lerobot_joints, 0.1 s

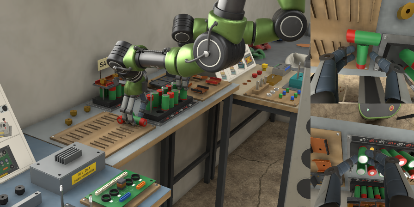R joints -17 -13 104 -40 -99 -78, 372 -206 930, 3 0 -100, -4 100 0, 16, tips 0 -17 145, 12 15 146, -12 18 146. L joints -16 3 79 40 -80 89, 450 44 878, 1 0 -100, -17 -98 0, 34, tips 0 26 146, 12 -25 146, -12 -25 146. Torso joints 816. Base. Camera -150 1258 1463, 37 -85 -37, -91 -41 2
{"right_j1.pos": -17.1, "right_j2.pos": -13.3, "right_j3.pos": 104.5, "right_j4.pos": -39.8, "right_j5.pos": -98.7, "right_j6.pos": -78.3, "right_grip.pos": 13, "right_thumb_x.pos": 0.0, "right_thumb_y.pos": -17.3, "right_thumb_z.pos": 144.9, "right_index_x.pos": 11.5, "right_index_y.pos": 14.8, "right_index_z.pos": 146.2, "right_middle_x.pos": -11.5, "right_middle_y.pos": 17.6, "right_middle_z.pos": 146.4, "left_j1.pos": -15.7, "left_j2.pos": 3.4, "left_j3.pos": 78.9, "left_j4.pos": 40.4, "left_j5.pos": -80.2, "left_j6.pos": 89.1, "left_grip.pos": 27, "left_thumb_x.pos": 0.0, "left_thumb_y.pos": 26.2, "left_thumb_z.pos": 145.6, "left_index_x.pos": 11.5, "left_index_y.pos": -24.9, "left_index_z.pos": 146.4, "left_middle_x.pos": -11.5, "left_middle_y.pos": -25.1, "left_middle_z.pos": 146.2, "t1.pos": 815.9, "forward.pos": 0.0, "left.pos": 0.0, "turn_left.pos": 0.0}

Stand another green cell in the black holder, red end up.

{"right_j1.pos": -17.0, "right_j2.pos": -13.4, "right_j3.pos": 104.5, "right_j4.pos": -39.8, "right_j5.pos": -98.6, "right_j6.pos": -78.3, "right_grip.pos": 1, "right_thumb_x.pos": 0.0, "right_thumb_y.pos": -8.3, "right_thumb_z.pos": 141.9, "right_index_x.pos": 11.5, "right_index_y.pos": 8.8, "right_index_z.pos": 144.2, "right_middle_x.pos": -11.5, "right_middle_y.pos": 9.6, "right_middle_z.pos": 143.4, "left_j1.pos": -15.6, "left_j2.pos": 3.4, "left_j3.pos": 78.8, "left_j4.pos": 40.4, "left_j5.pos": -80.2, "left_j6.pos": 89.0, "left_grip.pos": 24, "left_thumb_x.pos": 0.0, "left_thumb_y.pos": 22.2, "left_thumb_z.pos": 145.6, "left_index_x.pos": 11.5, "left_index_y.pos": -20.9, "left_index_z.pos": 146.4, "left_middle_x.pos": -11.5, "left_middle_y.pos": -22.1, "left_middle_z.pos": 146.2, "t1.pos": 815.9, "forward.pos": 0.1, "left.pos": 0.0, "turn_left.pos": 0.0}
